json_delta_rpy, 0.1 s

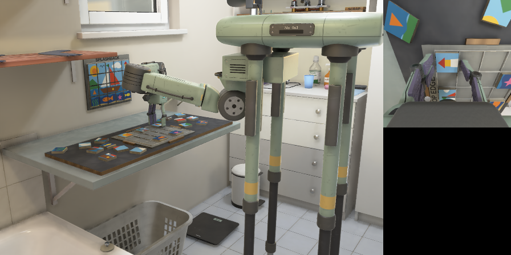R 691 -211 48, 0 1 -100, -99 17 0, 59. Base. Camera -276 1239 490, 46 -85 -26, -88 -47 -2

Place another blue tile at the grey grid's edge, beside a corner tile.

{"arm": {"position": {"x": -1.3, "y": -3.5, "z": 6.0}}}
